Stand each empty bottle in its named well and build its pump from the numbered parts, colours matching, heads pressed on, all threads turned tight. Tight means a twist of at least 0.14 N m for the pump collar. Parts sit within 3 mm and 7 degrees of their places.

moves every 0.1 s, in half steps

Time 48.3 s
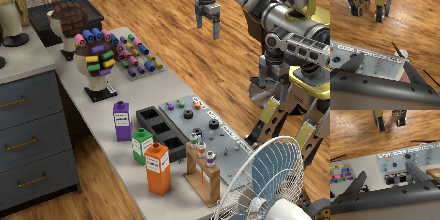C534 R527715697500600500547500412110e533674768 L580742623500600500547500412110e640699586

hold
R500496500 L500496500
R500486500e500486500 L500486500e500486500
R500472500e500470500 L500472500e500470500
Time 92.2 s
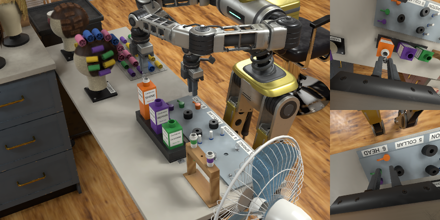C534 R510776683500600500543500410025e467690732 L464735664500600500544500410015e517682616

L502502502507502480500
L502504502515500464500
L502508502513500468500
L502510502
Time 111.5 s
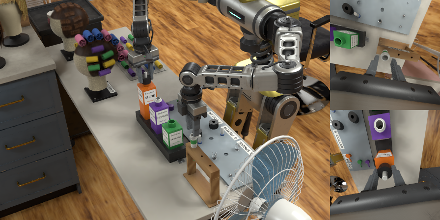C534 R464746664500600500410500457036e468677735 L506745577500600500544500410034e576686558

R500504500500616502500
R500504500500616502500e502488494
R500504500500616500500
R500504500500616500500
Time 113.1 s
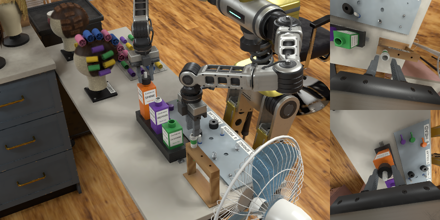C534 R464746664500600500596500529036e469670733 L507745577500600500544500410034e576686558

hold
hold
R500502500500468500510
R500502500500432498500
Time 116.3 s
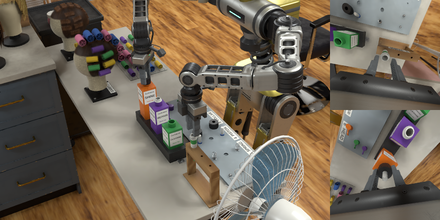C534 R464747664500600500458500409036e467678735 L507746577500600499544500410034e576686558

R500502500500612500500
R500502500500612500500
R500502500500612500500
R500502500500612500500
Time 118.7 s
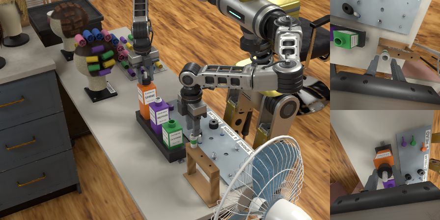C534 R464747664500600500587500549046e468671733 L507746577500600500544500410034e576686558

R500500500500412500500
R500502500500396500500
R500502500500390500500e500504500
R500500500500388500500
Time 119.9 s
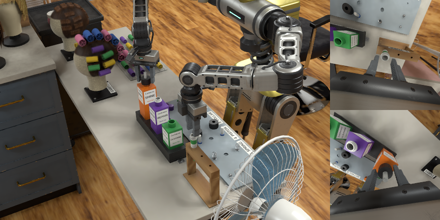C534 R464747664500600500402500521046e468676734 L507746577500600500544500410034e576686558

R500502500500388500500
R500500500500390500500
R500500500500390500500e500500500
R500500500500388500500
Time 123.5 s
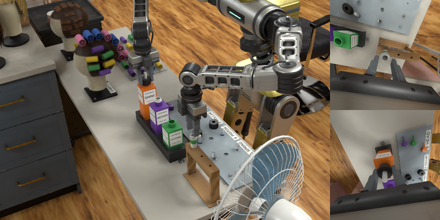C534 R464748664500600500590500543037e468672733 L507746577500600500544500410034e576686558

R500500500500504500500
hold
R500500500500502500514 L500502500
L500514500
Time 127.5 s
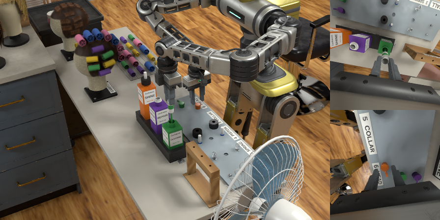C534 R514787683500600500414500449035e468698726 L488743615500600500544500410020e546682572

L500574500
L500548500
L500526500
L500516500
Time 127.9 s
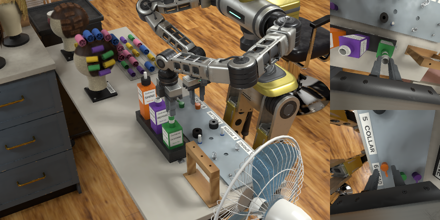C534 R514787683500600500414500449035e468698726 L488752615500600500544500410020e546688572

hold
L500502500
hold
hold
R502514500500498500500 L500510500
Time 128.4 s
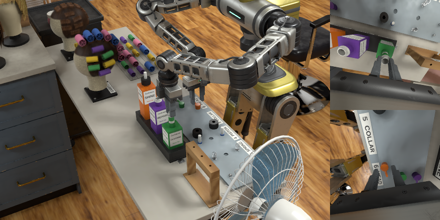C534 R514787683500600500414500449035e468698726 L488753615500600500544500410020e545689572

R502528500 L500522500
R502532502500498500500 L500532500
R500528500e506528506 L500536500
R500518500e504526514 L500526500
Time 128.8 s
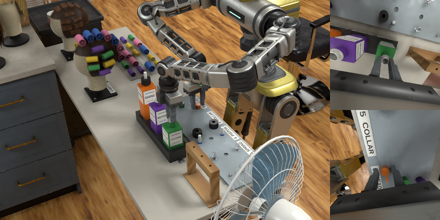C534 R515794683500600500415500447035e469703726 L488760615500600500544500410020e545692572

R500510500500500500465e504520512 L500514500500500500514
hold
L500498500
L500496500
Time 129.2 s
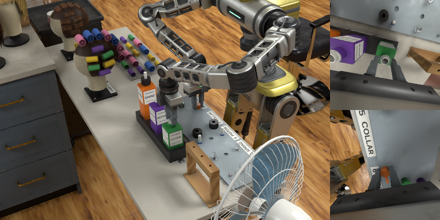C534 R515795683500600500415500447023e469706728 L488761615500600500544500410034e545692572

R498496500 L500492500
R498480500 L502482498
R496456498 L508474496
R480422491500502500500 L532480483
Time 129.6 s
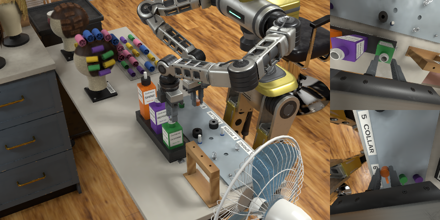C534 R514788683500600500415500448023e468703729 L489757614500600500543500410034e546691572

R458394485500504500500 L559496466500500500491
R441384478500504500500 L583520450
R427386472502504500500 L601540443
R417390468502504500500e505420530 L606552441
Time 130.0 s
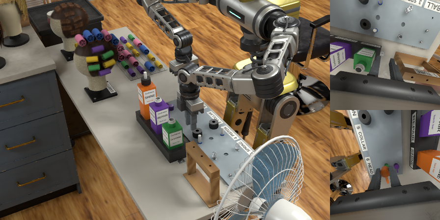C534 R500763677500600500413500450023e467685736 L509762603499600500544500410025e563692562

R413394466500504500500e509430526 L604556441e609510469
R411396466500506500500e509444520 L604558441e609504477
R409398466500506500500e508456512 L602558441
R409400464500506500500e508460498 L603562443
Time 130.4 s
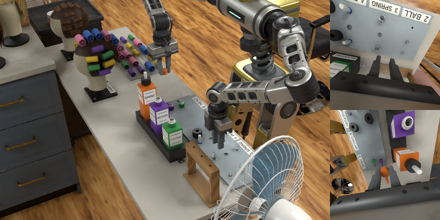C534 R480740670500600500411500454023e469672740 L531775590499600500544501410025e587693557

R411406466e508462486 L599562445
R425426472500504500500 L583556452
R441448480 L563548462
R464478487500502502500 L537536479
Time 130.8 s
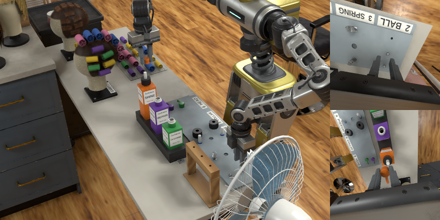C534 R465725665500600500410500456023e470666737 L548787581500600500544500410025e605694559

R482500492 L516526492
R492510498 L504514496
L500508500
R500504500
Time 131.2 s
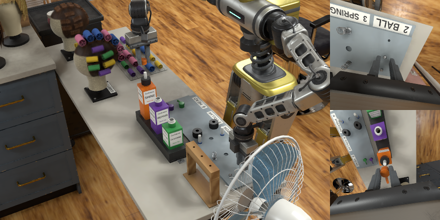C534 R464727664500600500410500456023e470667736 L549790580500600500543500410025e605695559

L500500500
hold
hold
R500516500
R500532500
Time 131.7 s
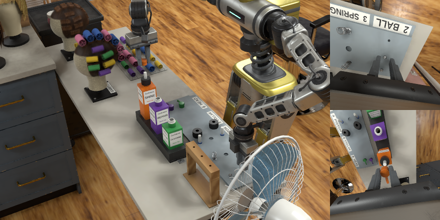C534 R464728664500600500410500456023e469667736 L549790580500600500544500410025e605695559

R502540500
R502540500
R500532500
R500522500
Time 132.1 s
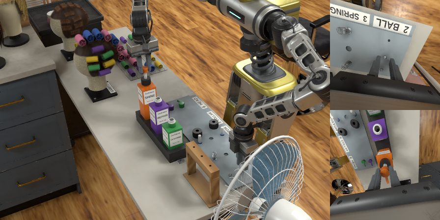C534 R464736664500600500410500456023e469671735 L549789580500600500544500410025e605695559

R500518502
R502524502
R502530504
R502532504
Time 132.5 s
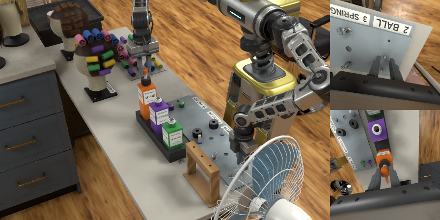C534 R464737664499600499410498456023e468672735 L549789580500600500544500410025e605695559

hold
hold
hold
R500514502 L498512500
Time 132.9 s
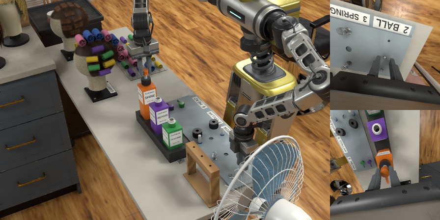C534 R464738664499600499410499456023e468672735 L549790580500600500544500410025e605695559

R500508502502500498508 L496522500
R500504500 L498524500
R500500500502500498512 L500520500
L500514500
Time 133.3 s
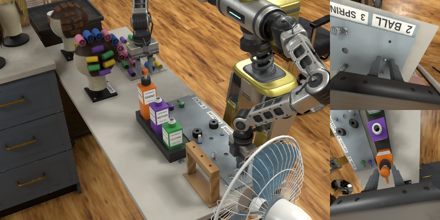C534 R464738664500600500410500456035e468672735 L549794580500600500544500410025e603697559

R500496500500500500500 L500506500500500500484
R500494500 L500502500
R500490500
R500478500
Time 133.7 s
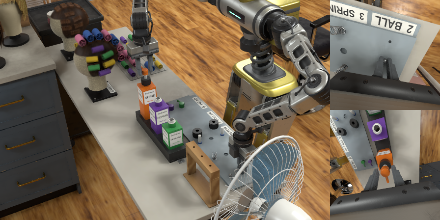C534 R464737664500600500410500456035e468672735 L548795580500600500544500410011e602697558

R502462500 L500498500
R508460502500496500500 L498486502
R520470505500490500490 L492472506
R550498511500478500500e502492512 L471458523
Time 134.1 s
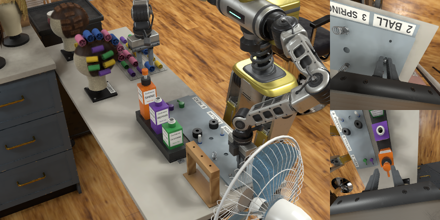C534 R467730664500600500412500453025e469669736 L548792581500600500544500410011e603696559

R578528516500464500500e500500512 L443446546
R599554521500454500500e498510506 L420438566
R611568525500450500500 L404434577
R617574525500448498500 L398432581
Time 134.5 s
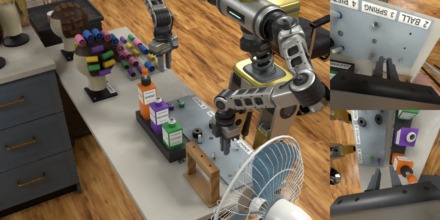C534 R484737668499600500427499431025e469670737 L534781592500600500544500410011e588696557

R615576525500448498500 L398434583e372488517
R607576523500452500500 L398436585
R593572520500460500500 L396436585
R562558512500472498500 L396438585
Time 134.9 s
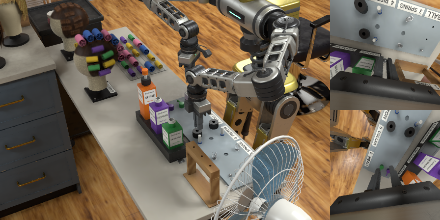C534 R510756674499600500461499408025e467679727 L509765612500600500544500410011e560693564

R532542507500486498500 L396438585
R512522504 L396440585
R504506500500498500500 L398444583
R500500500 L412456572
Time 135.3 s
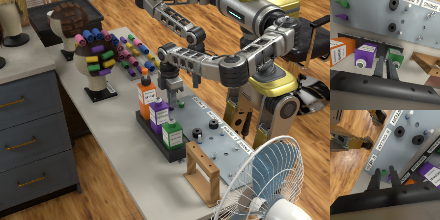C534 R515762675500600500467500406025e467683724 L487751631500600500544500410011e537689579

L430470558
L455488537
L478502519
L492508504
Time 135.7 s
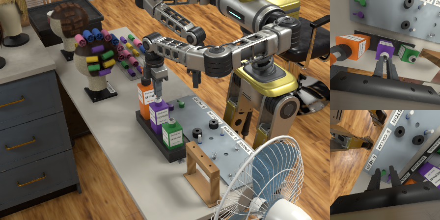C534 R514761675500600500467500405025e467683724 L476748640500600500544500410011e528688590

L498508500
hold
hold
hold
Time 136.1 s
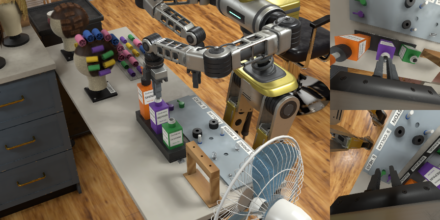C534 R514761675500600500467500406025e467683724 L476749640500600500544500410011e528689590

L500508498
L500514498
L500512498
L500508500500500500514
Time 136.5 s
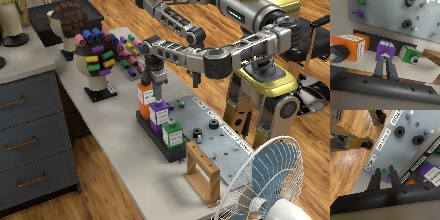C534 R514761675500600500467500406025e467683724 L476751639500600500544500410011e528690590

hold
L500500500
L500496500
L502492500
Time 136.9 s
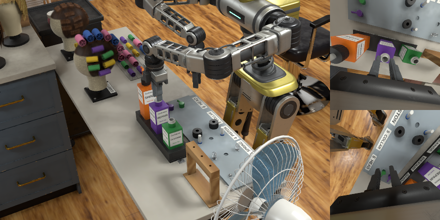C534 R514761675500600500467500406025e467683724 L476751639500600500544500410025e528690590

L506488498
L518488494
L550498481
L583514466500500500503
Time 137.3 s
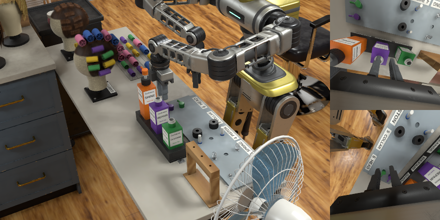C534 R514761675500600500467500406025e467683724 L483750636499600500544500410025e531689586

L607528455e568504426
L621536451e580504426
Re500494496 L625540449e590512428
L627544449
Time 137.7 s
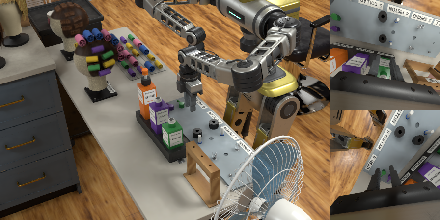C534 R514761675500600500467500406025e467683724 L509757626499600500544501410028e549690570

L625548451
L623552453
L619558453
L611566455
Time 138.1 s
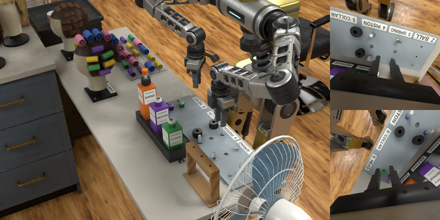C534 R514761675500600500467500406025e467682724 L536770615499600500544501410028e574695559

L591572464
L565572474
L536558485
L514538494
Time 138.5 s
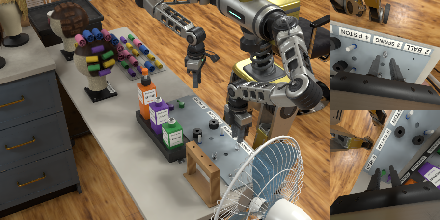C534 R514761675500600500467500406025e467682724 L548783610500600500544500410028e589700558

L502520498
L500508500
hold
L500502500
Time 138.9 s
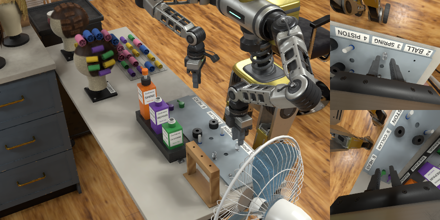C534 R514761675500600500467500406025e467682724 L548785610500600500544500410028e589701558

hold
hold
L498514500
L498526500
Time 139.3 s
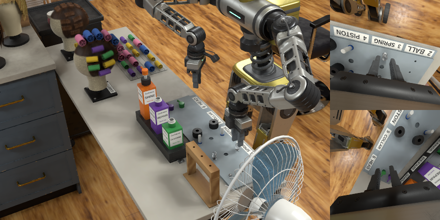C534 R514761675500600500467500406025e467682724 L548788610500600500544500410028e588702558

L498524502
L498514500500500500484e486502502
hold
hold
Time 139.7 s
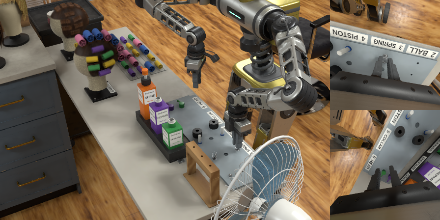C534 R514761675500600500467500406025e467682724 L548790611500600500544500410015e586703559

hold
L500498500500500500496
L500486500
L498472502
L480460509
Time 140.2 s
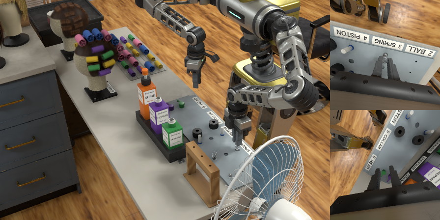C534 R514761675500600500467500406025e467682724 L547786611500600500544500410015e587701558

L456450517
L427440530
L405432539
L395428543
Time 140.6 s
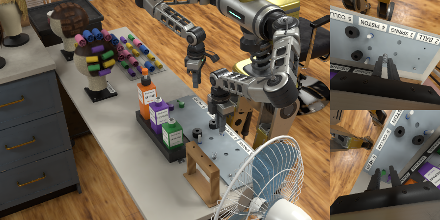C534 R514761675500600500467500406025e467682724 L530772618500600500544500410015e572698560

L393428543
L391430545
L391432545
L389434545
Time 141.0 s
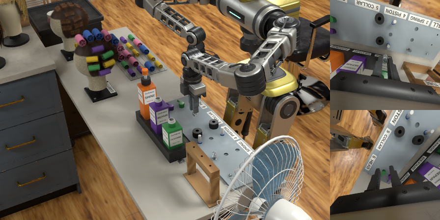C534 R514761675500600500467500406025e467682724 L506757627501600500544500410015e551693568

L389434545e418462558
L391436543
L395440541
L413456534
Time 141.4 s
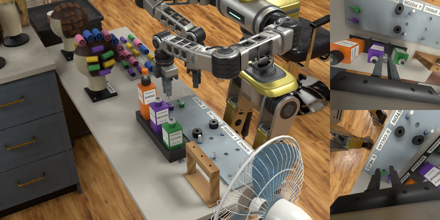C534 R514761675500600500467500406025e467682724 L486745636501600500543500410015e534685583

L435474526
L460492513
L482504504
L494510500
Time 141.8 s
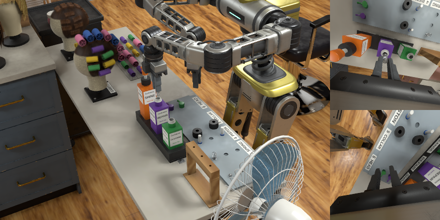C534 R514761675500600500467500405025e467682724 L476742640500600500543500410015e528684590

L498508500
L500504500
hold
hold
L502508500
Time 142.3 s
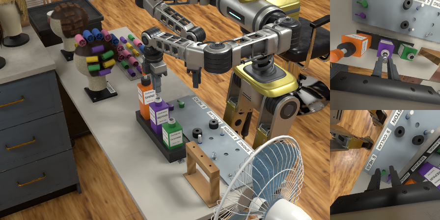C534 R514761675500600500467500406025e467682724 L476743640500600500544500410015e528685590

L502516500
L500516500
L500512500
L500510500
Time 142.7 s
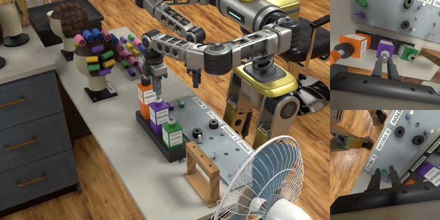C534 R514761675500600500467500406025e467682724 L476745640500600500544500410015e528686590

hold
hold
hold
L502516500
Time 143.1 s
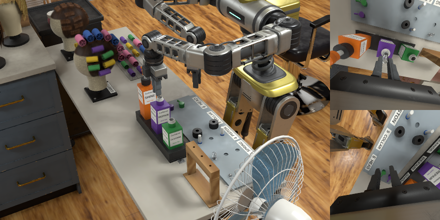C534 R514761675500600500467500406025e467682724 L476746640500600500544500410015e528687590

L502528500
L502528500
L502528500500500498513
L500514500
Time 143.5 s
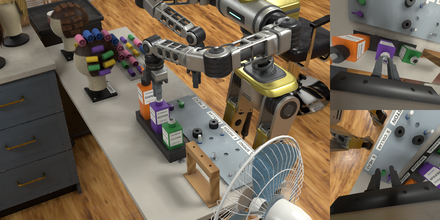C534 R514762675500600500467500406025e467682724 L476751639500600500544500410026e528689590

L500502500
L500496500
L500492500
L504484496
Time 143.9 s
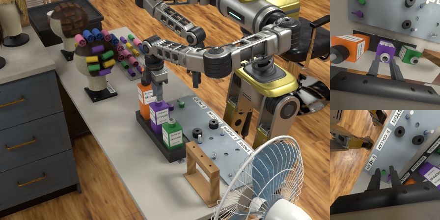C534 R514761675500600500467500406025e467682724 L476751640500600500544500410028e528689590

R502502498 L512478488
R510506484500492500500 L533490463
R519514463500480500500 L558510438500500500497
R534528431500462500500 L576532418
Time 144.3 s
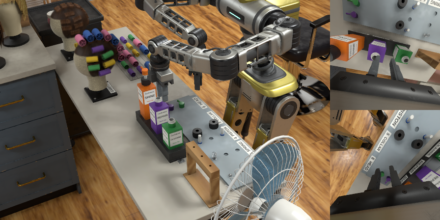C534 R516762672500600500472500404025e468684718 L481748634500600500544500410028e535688582

R549540405500446500500 L584544412
R561548386500436500500 L588552408
R565552382500434500500e565538374 L588556410
R557552394500440500500e567534396 L586558412
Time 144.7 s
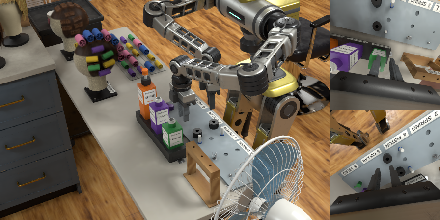C534 R529773648500600500519500402025e478692692 L502760612500600500544500410025e555692566

R546548415498450500500 L584558412
R529540447498468500500 L584560412
R513530476500486500500 L584560412
R502520492500496500500 L584562414
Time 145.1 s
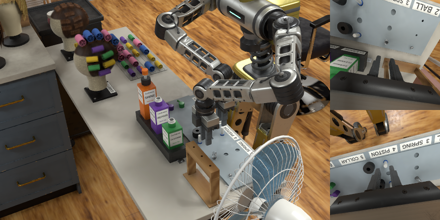C534 R536782635500600500543501410025e488698680 L520773593500600500543500410025e579695558

R500510498 L580562416
R500504500 L570558426
L554552441
L533538463
